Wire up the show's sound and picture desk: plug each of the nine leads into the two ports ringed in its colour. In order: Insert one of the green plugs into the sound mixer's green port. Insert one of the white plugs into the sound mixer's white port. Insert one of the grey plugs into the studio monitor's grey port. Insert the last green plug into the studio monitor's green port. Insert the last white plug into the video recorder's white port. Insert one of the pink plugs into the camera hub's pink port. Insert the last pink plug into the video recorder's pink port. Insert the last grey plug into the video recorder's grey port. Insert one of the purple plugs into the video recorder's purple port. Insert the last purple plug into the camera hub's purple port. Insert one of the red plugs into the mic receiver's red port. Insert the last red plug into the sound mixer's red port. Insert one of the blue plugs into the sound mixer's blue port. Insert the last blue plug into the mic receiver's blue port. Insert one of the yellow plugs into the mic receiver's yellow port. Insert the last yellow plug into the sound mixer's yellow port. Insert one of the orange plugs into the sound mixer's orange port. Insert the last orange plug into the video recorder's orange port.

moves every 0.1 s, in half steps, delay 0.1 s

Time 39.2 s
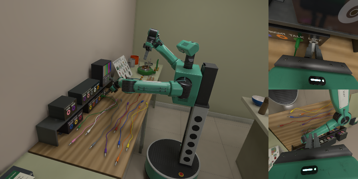C525 R528587590478593471475466410005e559565692 L443687622432571518526500597012e499618526

hold
hold
hold
L496496499500498503500
L505496496500498500500
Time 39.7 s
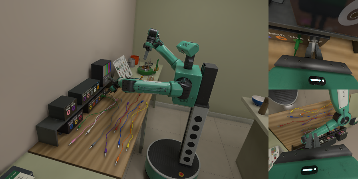C525 R528587590478593471475466410005e560566692 L443687622432571518526500597012e499619526

L508496496
hold
hold
hold
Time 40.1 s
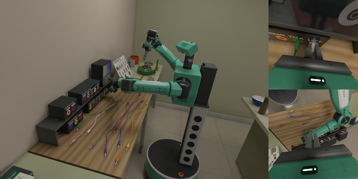C525 R527587590478593471474466410005e560566692 L443687622431571518525500597012e499618525

L503496500500500500500
hold
L504496498
hold
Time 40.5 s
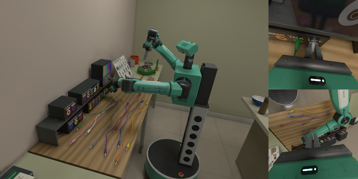C525 R528587590478593471475466410005e560566692 L443687622432571518526500597012e499618525

L503498500500500500500
hold
hold
hold
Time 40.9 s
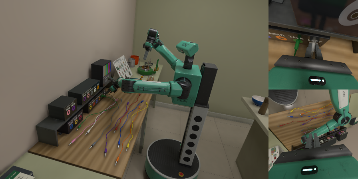C525 R528587590478593471475466410005e560566692 L443687622432571518526500597012e499619525

L503498500500500500516
hold
hold
hold
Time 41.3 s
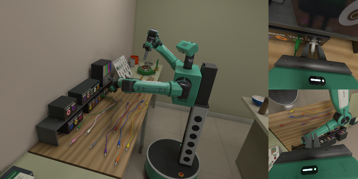C525 R527587590478593471475466410005e560566692 L443687622432571518526500597028e499619525

hold
L510492497
L522482493499498502500
L545466488
L570450484
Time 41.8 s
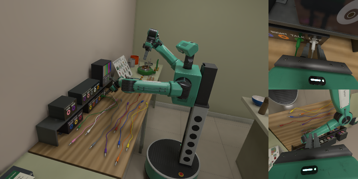C525 R527587590478593471475466410005e560566692 L447684620431570517525500597028e499617523

L585440480e506462467
L591440476e508458469
L591446476e507464476
L584452478e507470483
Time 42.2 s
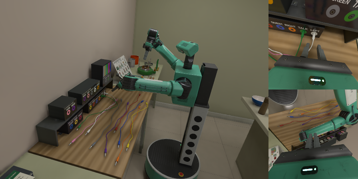C525 R528587590478593471475466410005e560566692 L465672616431570518525500597028e501609517

L569460482e506474487
L554470487
L535480493
L520490497
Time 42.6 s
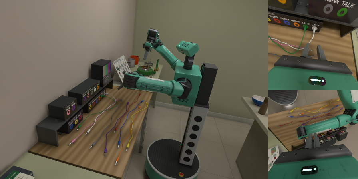C525 R527587590478593471475466410005e560566692 L477665613431570518525500597028e502604514

L508496499
hold
hold
L502498501500502500500
L503502500500508500500
